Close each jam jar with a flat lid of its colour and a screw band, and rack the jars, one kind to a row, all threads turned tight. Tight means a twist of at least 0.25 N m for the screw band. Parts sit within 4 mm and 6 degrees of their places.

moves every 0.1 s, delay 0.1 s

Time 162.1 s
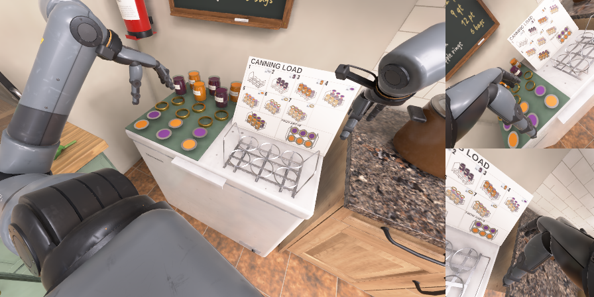C548 R588578340500600500564500577096t517487622i529606624m506607625r482607621e612534240 L450569367501600501436501423096t517513622i529394623m506393625r482393621e398581292

hold
R500498500 L500498500
R500494500e500494500 L500494500e500494500
R500489500e500488500 L500489500e500489499
R500484500e500483500 L500484499e500484499
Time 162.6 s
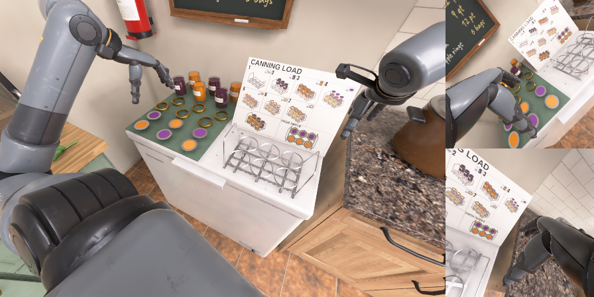C548 R588577341500600500564500577096t517487622i529606624m506607625r482607621e612534240 L450569367501600501436501423096t517513622i529394623m506393625r482393621e398581292

R500479499e500481500 L500479499e500480500
R500474499e500477500 L500475500e500477502
R500474500e499476500 L500474500e500476502
R500476500e499478500 L500476500e500477501
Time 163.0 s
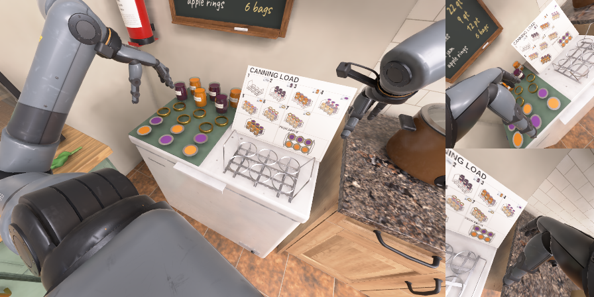C548 R588576341500600500564500577096t517487622i529606624m506607625r482607621e612534240 L450568367501600501436501423096t517513622i529394623m506393625r482393621e398580293

R500479500e500479500 L500478500e500479500
R500480500e500479500 L500479500e500479500
R500479500e500479500 L500479500e500480500
R500478499e500479500 L500479499e500479500
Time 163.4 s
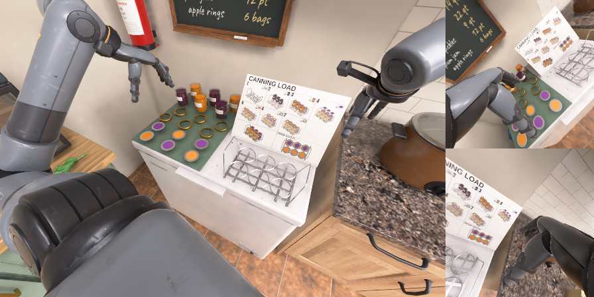C548 R588576341500600500564500577096t517487622i529606624m506607625r482607621e612534241 L450567367501600501436501423096t517513622i529394623m506393625r482393621e398580294

R500480499e500480500 L500480499e500480499
R500480500e500480500 L500480500e500480500
R500481500e500480500 L500481500e500480500
R500481500e500480500 L500481500e500480500
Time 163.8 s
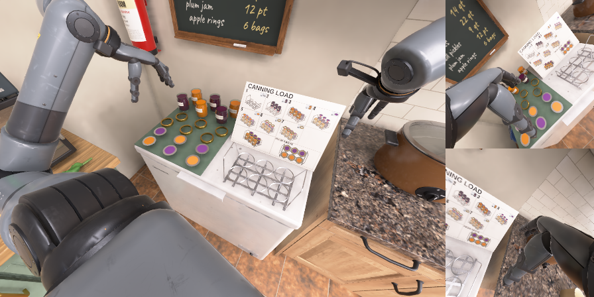C548 R588576341500600500564500577096t517487622i529606624m506607625r482607621e612533241 L450567367501600501436501423096t517513622i529394623m506393625r482393621e398580293

R500481500e500481500 L500480500e500480500
R500480500e500481500 L500480500e500480500
R500480499e500481500 L500480499e500481500
R500480500e500481500 L500481499e500481500
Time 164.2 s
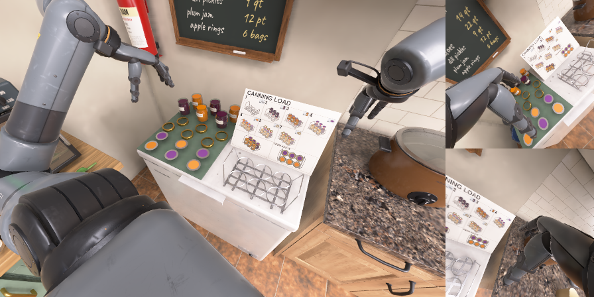C548 R588576340500600500564500577096t517487622i529606624m506607625r482607621e612534240 L450567366501600501436501423096t517513622i529394623m506393625r482393621e398580293

R500481500e500481500 L500481500e500481500
R500482500e500481500 L500482500e500481500
R500484500e500482500 L500483500e500482499
R500487500e501483500 L500487500e500484497
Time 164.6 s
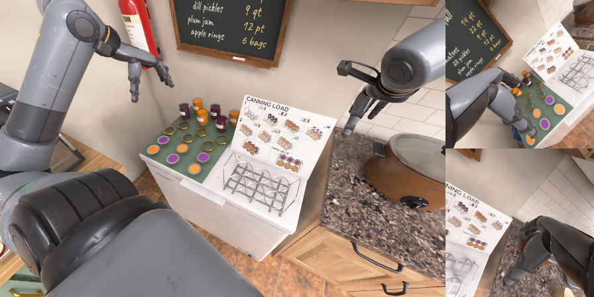C548 R588576341500600500564500577096t517487622i529606624m506607625r482607621e612534240 L450567366501600501436501423096t517513622i529394623m506393625r482393621e398580293

R500492499e501489500 L500492500e500490497
hold
hold
hold
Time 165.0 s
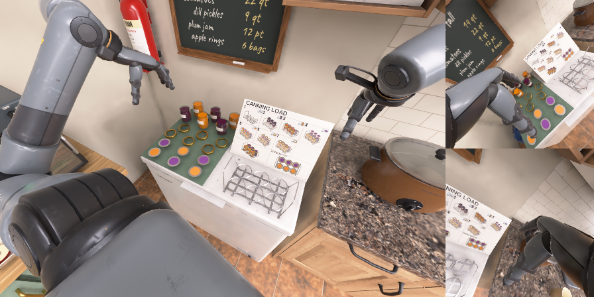C548 R588578340500600500564500577096t517487622i529606623m506607625r482607621e612534241 L450569367501600501436501423096t517513622i529394623m506393625r482393621e398581292

hold
hold
hold
L501502500
L502508502499499500500
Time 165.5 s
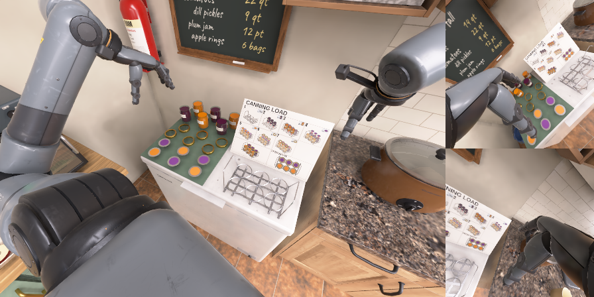C548 R588577340500600500564500577096t517487622i529606623m506607625r482607621e612534240 L451569367501600501436501423096t517513622i529394623m506393625r482393621e398581292

L503515504498498500500e504507501
L505521506497498500500e506511502
L508528507496498501500e507513502
L512533507496497501500e509516502
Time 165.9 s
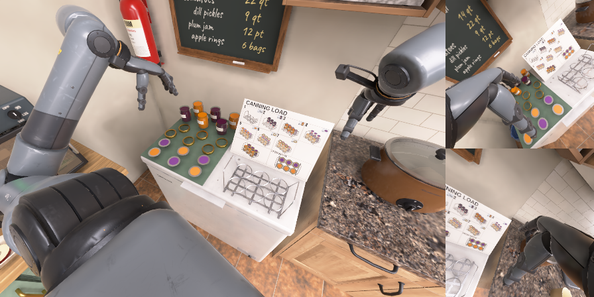C548 R588578340500600500564500577096t517487622i529606623m506607625r482607621e612534240 L453579369500600496438497421096t517513622i529394623m506393625r482393621e400585293

L516538506496497501500e511519501
L521543504496498502500e513520502
L526546502496499502500e515522502
L532548499496500502500e518524502
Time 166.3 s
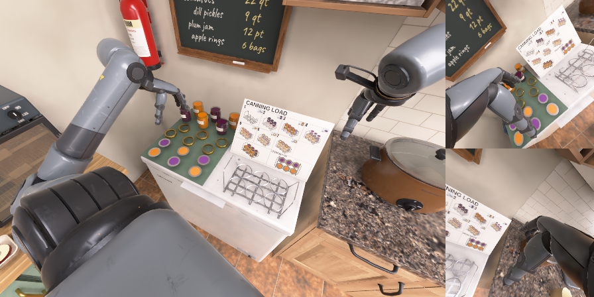C548 R588578340500600500564500577096t517487622i529606624m506607625r482607621e612534240 L461597371498599489441490420096t517513622i529394623m506393625r482393621e406594294

L539548495496502502500e520524502
L545546491497503502500e522524502
L550544486498504501500e523524501
L555540481499506501500e525524500
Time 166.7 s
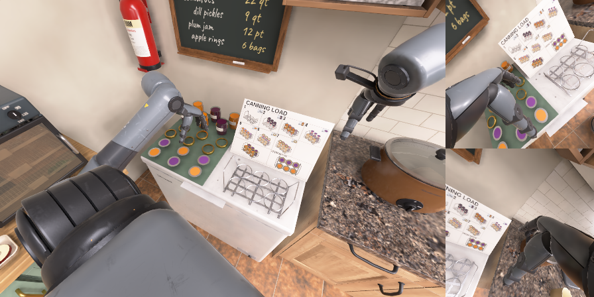C548 R588578340500600500564500577096t517487622i529606623m506607625r482607621e612534240 L480618368495598483439484423096t517513622i529394623m506393625r482393621e415605295

L558535476501507501500e527523500
L561529472502508500500e527521499
L561522468502509499500e527519499
L560516465503509498500e527516499
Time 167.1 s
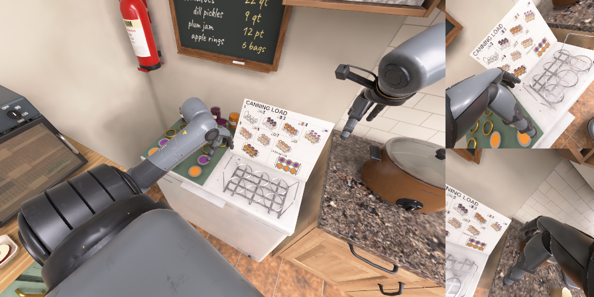C548 R588578340500600500564500577096t517487622i529606623m506607625r482607621e612534240 L506631356492599486430484430096t517513622i529394623m506393625r482393621e427614295

R500500500 L557511463504510497500e525515498
L553506462504510497500e524513498
L548502463504509497500e523510498
L542499465504508496500e520508497
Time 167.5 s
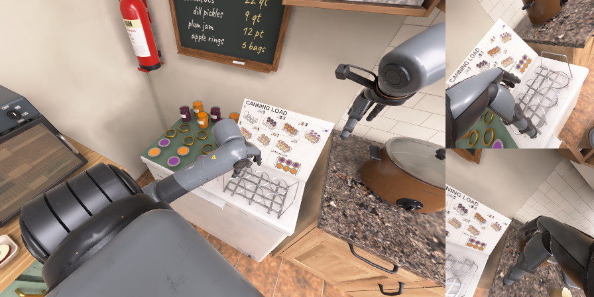C548 R588578341500600500564500577096t517487622i529606623m506607625r482607621e612534240 L530634341494600493420491440096t517513622i529394623m506393625r482393621e438619295

L536497467504508496500e517507497
L529495472504507496500
L522495478503505497500
L515497483501504498500
